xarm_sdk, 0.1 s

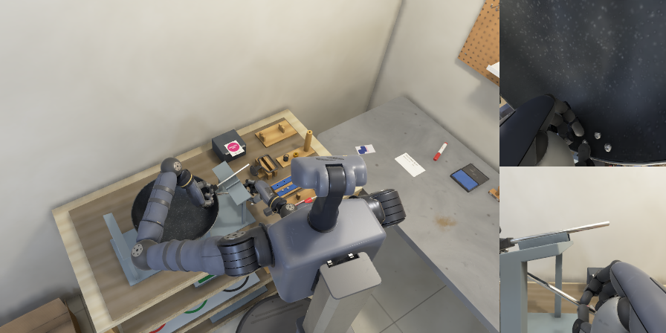R 486 68 102, 49 64 -59, 83 -13 55, 0, tips 18 41 106, 19 55 107, 7 45 63, -11 43 56, -22 42 51. L 456 197 181, 10 -87 -48, 69 -29 66, 4, tips 18 -33 107, 18 -61 108, 6 -43 74, -10 -40 66, -21 -39 59. Base. Camera -417 386 1478, 58 -22 -78, -33 -94 2
right.set_servo_cartesian([485.6, 68.5, 102.4, 137.2, -36.0, 109.8])
right.set_gripper_position(0)
right.move_thumb(17.9, 40.7, 105.7)
right.move_index(18.7, 55.4, 107.4)
right.move_middle(6.9, 44.9, 62.9)
right.move_ring(-10.5, 43.1, 56.3)
right.move_little(-22.1, 42.0, 51.2)
left.set_servo_cartesian([455.7, 196.6, 181.2, 126.2, 35.0, 29.5])
left.set_gripper_position(31)
left.move_thumb(17.6, -33.4, 106.5)
left.move_index(18.0, -60.5, 107.8)
left.move_middle(5.9, -43.3, 74.3)
left.move_ring(-10.0, -40.1, 66.3)
left.move_little(-21.5, -39.3, 59.5)
base.move(0.0, 0.0, 0.0)

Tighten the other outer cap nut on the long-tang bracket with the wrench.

right.set_servo_cartesian([485.6, 70.6, 103.2, 137.2, -36.1, 109.8])
right.move_thumb(21.9, 64.5, 87.7)
right.move_index(28.0, 24.9, 75.3)
right.move_ring(-9.9, 42.5, 55.8)
right.move_little(-21.7, 42.1, 51.2)
left.set_servo_cartesian([455.8, 196.4, 180.7, 126.2, 34.9, 29.4])
left.set_gripper_position(33)
left.move_thumb(17.6, -33.2, 106.7)
left.move_index(18.1, -60.5, 107.9)
left.move_middle(5.8, -43.3, 74.5)
left.move_ring(-10.0, -40.1, 66.4)
left.move_little(-21.2, -39.3, 59.6)
